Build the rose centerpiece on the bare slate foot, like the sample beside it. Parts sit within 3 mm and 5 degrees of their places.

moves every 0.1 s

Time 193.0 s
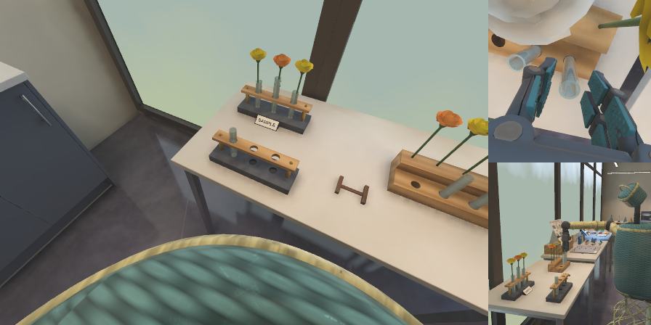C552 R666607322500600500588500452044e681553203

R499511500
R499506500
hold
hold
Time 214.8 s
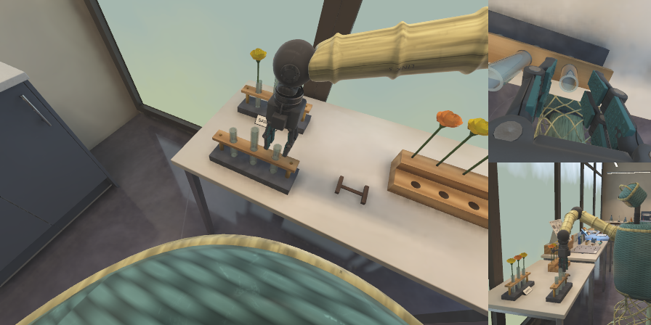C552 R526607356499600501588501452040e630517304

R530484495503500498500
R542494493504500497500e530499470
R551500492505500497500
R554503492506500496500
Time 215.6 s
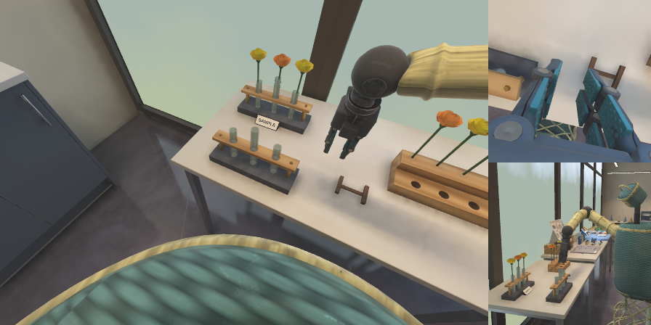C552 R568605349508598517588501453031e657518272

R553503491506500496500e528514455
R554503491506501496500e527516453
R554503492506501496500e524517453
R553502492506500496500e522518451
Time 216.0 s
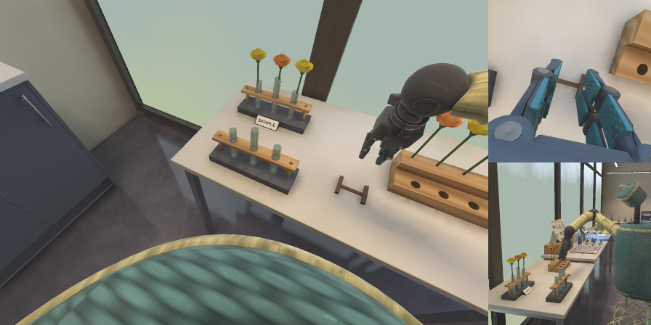C552 R591606346512596526588501452031e669525250

R553503492506500495500e519519452
R554503492506500495500e517521451
R554503492506500496500e515523451
R553502492506501496500e513523451
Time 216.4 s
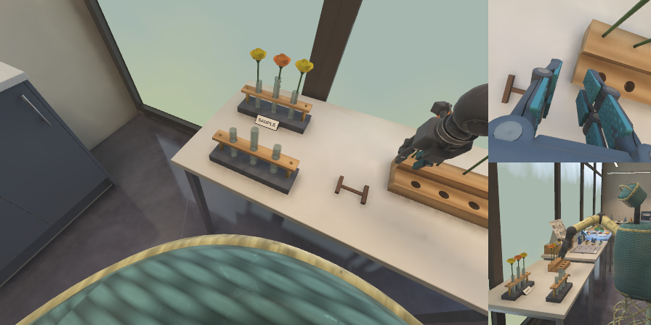C552 R615607342518592534588501453031e677535228

R552502492506501496500e510525453
R550502492506500496500
R547503493505500496500
R534502495504500497500
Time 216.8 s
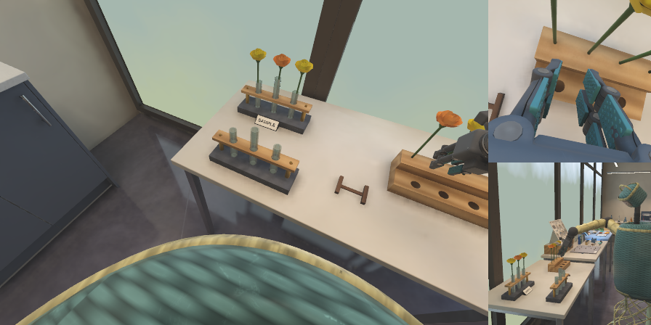C552 R638609338522588542588500452031e680545209

R521500497
R509500499501500499500
R502500500
hold
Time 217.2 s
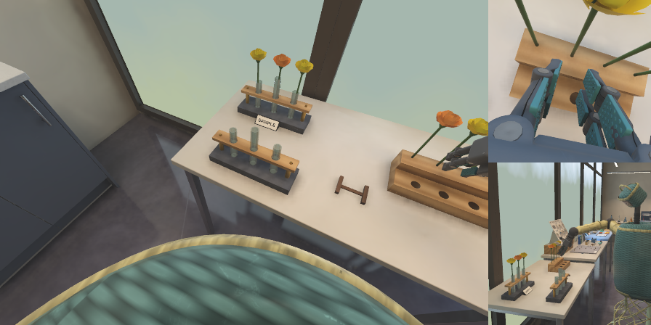C552 R644609337524587544588500453031e681548204

hold
hold
hold
R498499500
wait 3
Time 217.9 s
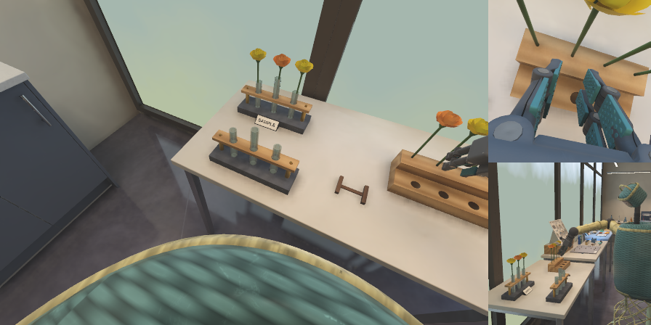C552 R643609337524587544588500453031e681548204

R502500506
R505499513
R509499519
R511500522
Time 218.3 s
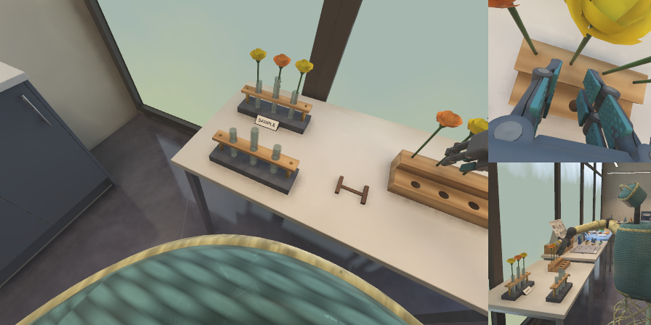C552 R646609342524587544588500453031e681546208

R510500519
R507500514
R503499507
R500499502
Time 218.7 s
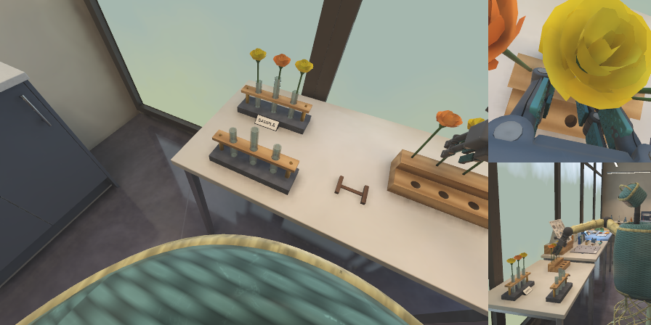C552 R649609349523587544588500453031e680544213

hold
R499499500500500500476
hold
hold
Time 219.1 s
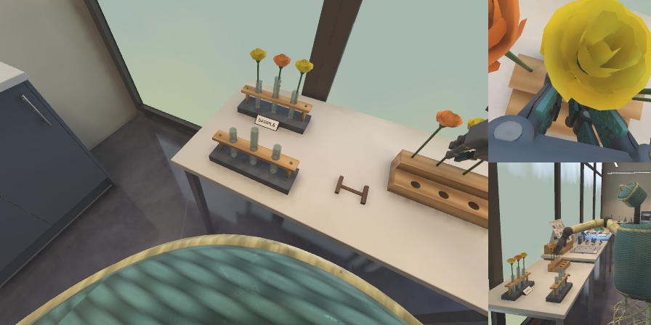C552 R649609348524587544588500452006e680543213

R500500500
hold
hold
R499492500
R499483500
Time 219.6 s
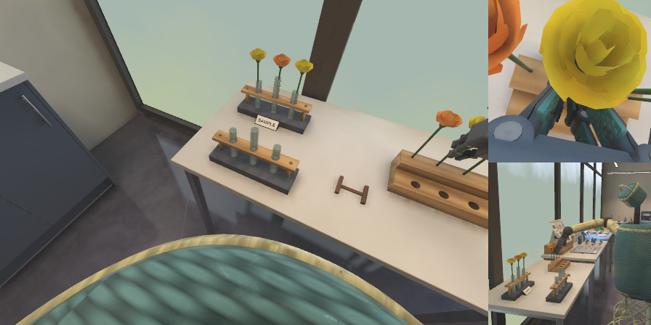C552 R649607349524587544588500453006e680543213

R499470500e499495497
R499459500e498492497
R500451500e497487497
R499448500
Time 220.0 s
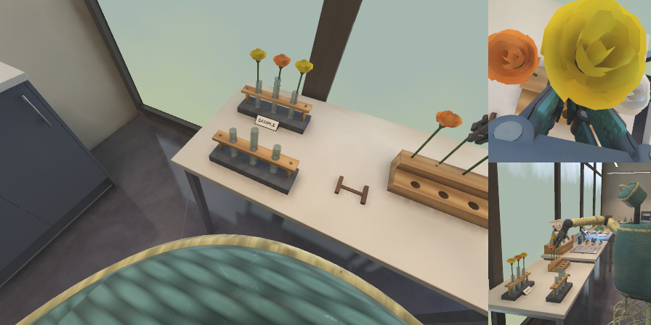C552 R649588349523587544588500453006e679540211

R497452497
R495460494500501499500
R489475488
R480489483500500500500
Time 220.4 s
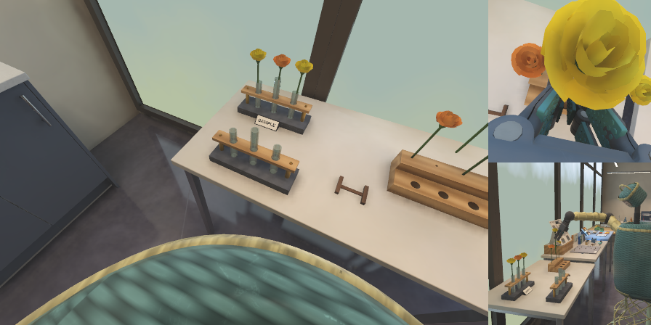C552 R646574344524586544588500452005e678534209

R467495487
R455496495
R448495503e494480525
R446495506e491477532
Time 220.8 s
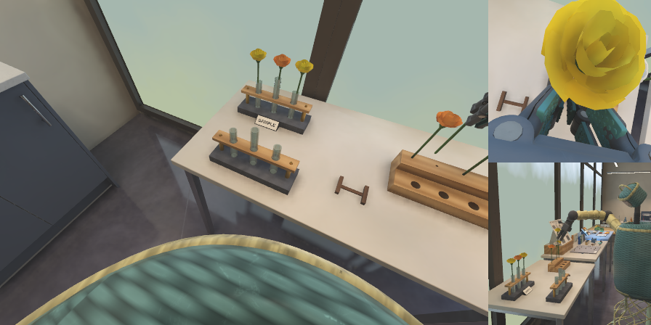C552 R626572343524586544588500452005e676528214

R447496507e489474534
R448495508e486472536
R447494509e484472537
R447494509e481472538
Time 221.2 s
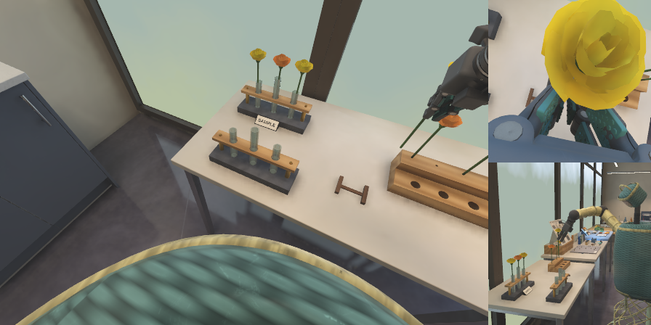C552 R603569346524586544588500452005e670516230

R448495508e479473538
R448495508e477473539
R447495508e474474539
R447495508e471475539
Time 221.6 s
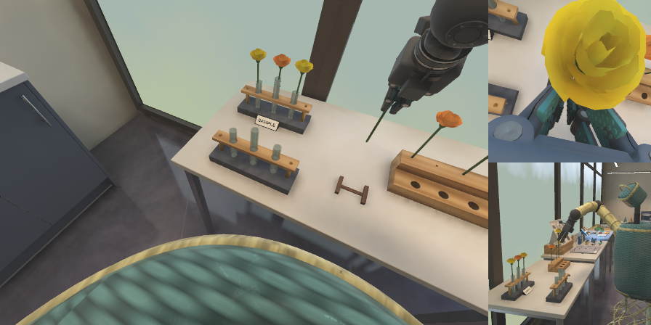C552 R579567350525586544588500452005e659503247

R448495508e469476538
R448494508e467477538
R447495508e465479537
R447495509e463480535
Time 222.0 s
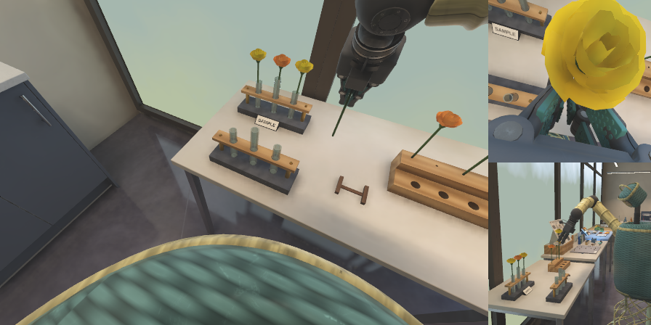C552 R556565354524586544588500452005e644493264

R448495508e462482534
R448494508
R448495508
R448495508
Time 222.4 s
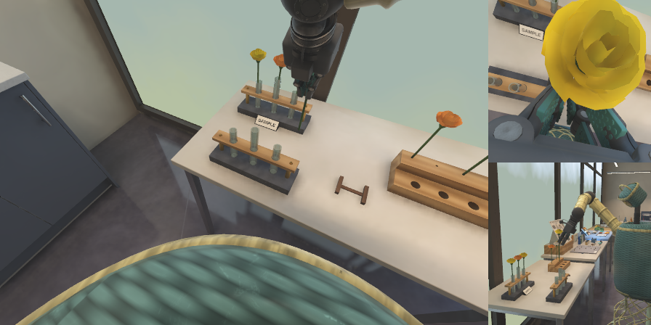C552 R533562357524586544588500452005e626485279

R448495508
R448495508
R448495508
R448495508
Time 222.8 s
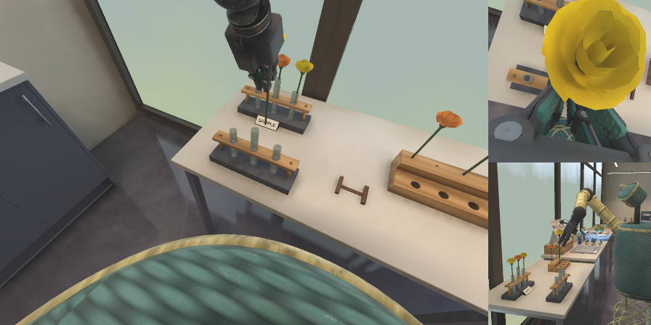C552 R510560361524586544588500452005e605479290

R448497508
R450503508
R458514507
R469523505
